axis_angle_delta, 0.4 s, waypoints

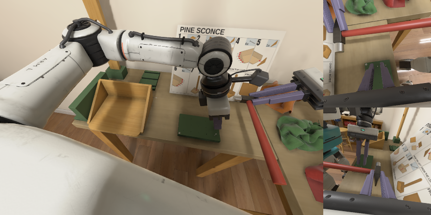R 506 -198 125, -16 85 -51, 98 18 0, 21. L 403 -98 61, 6 -37 -93, -99 -17 0, 21. Base. Head 20 52. Camera 141 26 414, 58 21 -79, 34 -94 0

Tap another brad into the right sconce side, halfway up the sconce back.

right position: 0.0 0.0 0.1; rotation: 0.91 0.42 0.00 0.5; gripper: 0.0
left position: 0.0 -0.1 -2.0; rotation: -0.71 -0.66 0.26 0.1
base: 0.0 0.0 0.0
head: -0.1 0.0
